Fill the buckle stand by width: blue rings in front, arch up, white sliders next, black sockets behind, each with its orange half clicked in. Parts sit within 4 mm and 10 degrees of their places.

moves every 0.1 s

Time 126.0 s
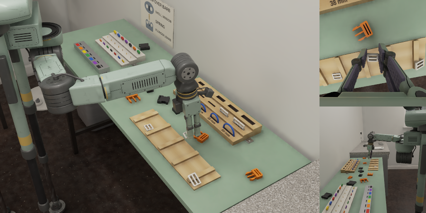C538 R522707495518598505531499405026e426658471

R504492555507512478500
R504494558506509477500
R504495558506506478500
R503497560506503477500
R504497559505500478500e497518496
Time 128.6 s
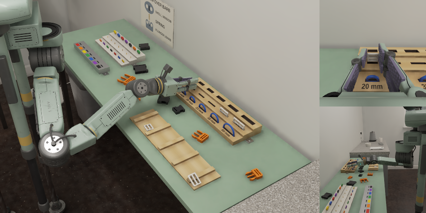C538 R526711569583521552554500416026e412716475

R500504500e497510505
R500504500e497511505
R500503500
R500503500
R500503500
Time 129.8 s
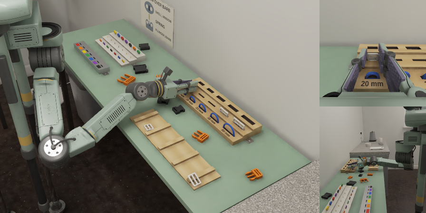C538 R526714569582521553554500416026e410720477

hold
hold
hold
hold
hold
R494495496
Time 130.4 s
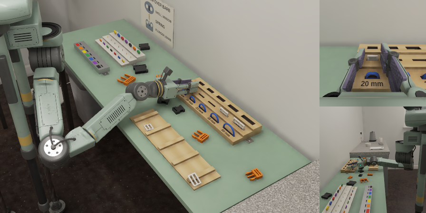C538 R526714569582521553554500416036e410720477

R488491492499499501500
R485489489495494506500e494457478
R486491488492490511503e500433472
R485493484489487514503e501414473
R483494480488487515500e497419481
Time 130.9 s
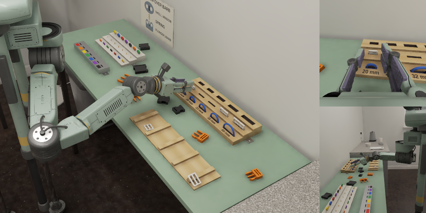C538 R519710563572537559563499423039e408696467

R481495475487487515500e493437490
R478496472485485515500e492458495
R476497469484483514500e495473498
R475498469484482513500
R476500469484481512500
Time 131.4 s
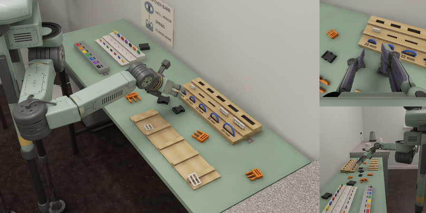C538 R508708549544567560581499442039e405675464

R477500468483480511500
R478501470483480509500
R479501470483479507500
R479503471483479506500
R481503472483479505500
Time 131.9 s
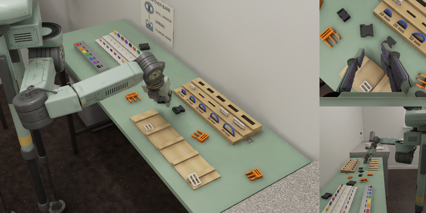C538 R496708534514587548597499474039e407665465

R483504474483478504500
R484504475483478502500
R485505477484478501500
R486505479484478500500
R489505482485479499500
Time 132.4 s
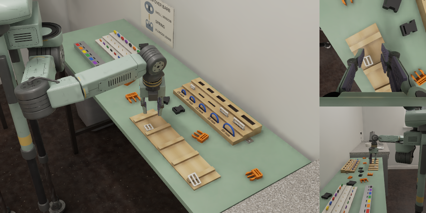C538 R488710522497597523599500513039e410658467

R491505486486481497500
R493505489488483497500
R495505492490486497500
R498505495492489498500
R499504498494492498500
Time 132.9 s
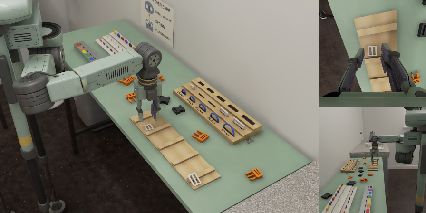C538 R485712517499600503592500539039e409655467

R500503499497495498500
R500501500499498499500
hold
hold
R500508500
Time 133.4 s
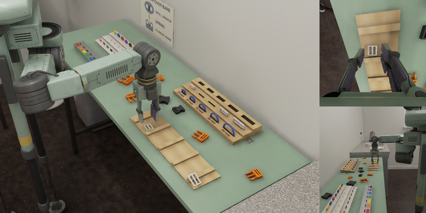C538 R485713517500600500590500544039e409654467

R500516500
R499518500
R500513500
R500509500
R500506500
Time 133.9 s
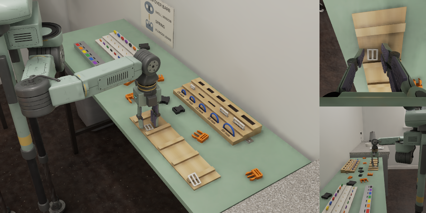C538 R485720517500600500590500544039e409657467

hold
hold
R500500500500500500479
hold
hold
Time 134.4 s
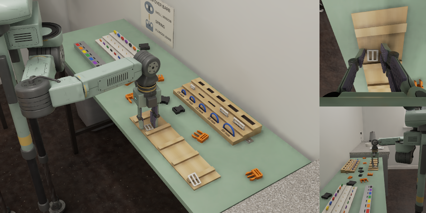C538 R485721516500600500590500544033e409658467

hold
hold
hold
hold
hold
R500493500
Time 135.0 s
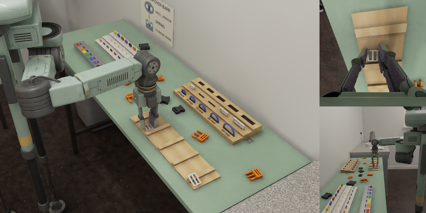C538 R485721516500600500590500544026e409658467

R502486499500499500500
R509484496500496500500
R517488493500493500500
R520496492500493500500
R517504493500494500500
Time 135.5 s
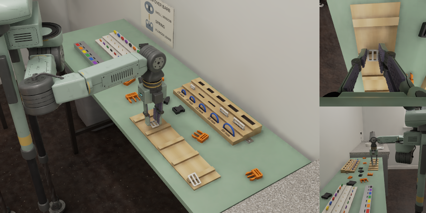C538 R490715514500600500587500550026e413656468

R510509496500496500500
R504510498500498499510
R501507500
hold
hold
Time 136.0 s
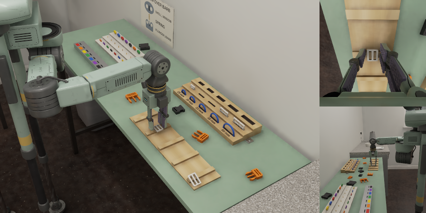C538 R493718513500600501585499553036e415658468

hold
hold
R500491500499500500500
R501482500497501499500
R503482500496507498500
R505489500495514498500
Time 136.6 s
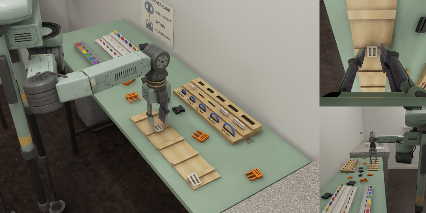C538 R494713513502600497586500550036e415655469

R505495500496520498500
R504497501496524499500
R503498501497526499500
R504498501497527499500
R503498500497527500500e508486507
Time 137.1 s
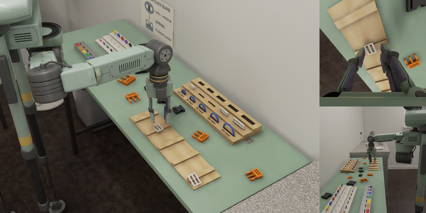C538 R496712513501599490599500511036e419648471

R503498500497527500500
R503499500498527500500
R503499500498526500500e511500504
R502500500498526501500e512508501
R502500501498526501500
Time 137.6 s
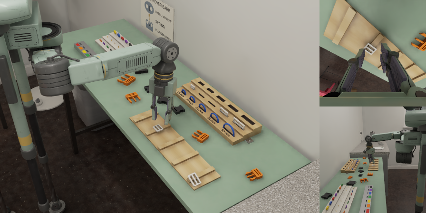C538 R497711514495599486593500464036e424646474

R502501501497526501500
R502500501497526502507
R502500500498524502500
R501501500499523501500
R501502500499519501500
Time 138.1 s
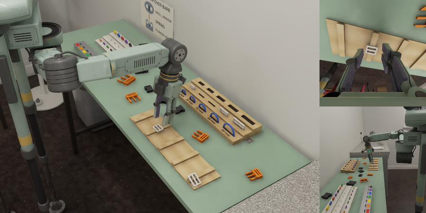C538 R498711514486598487569500428043e429644477

R500502501499515501500
R501501500499512501500
R500501500499509500500
R500500500500505500500
hold
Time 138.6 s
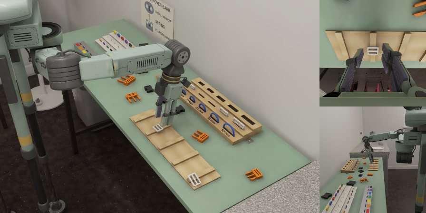C538 R498712514483598489553500415043e430643478

R500500500
hold
R500502500
R500508500
R500515500
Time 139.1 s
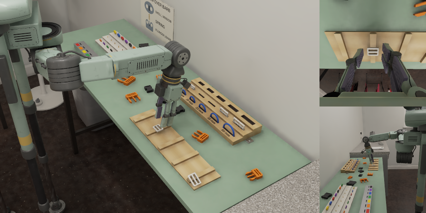C538 R498714514483598489553500415043e430644477

R500517500
R500513499
R500509500
R500506500
hold
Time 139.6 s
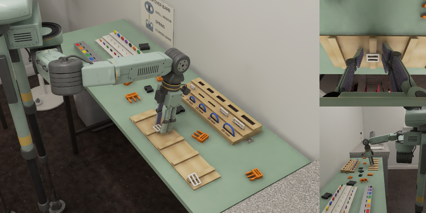C538 R498719514482598489553500415043e431647477

hold
R500500500500500500480
hold
hold
hold
hold
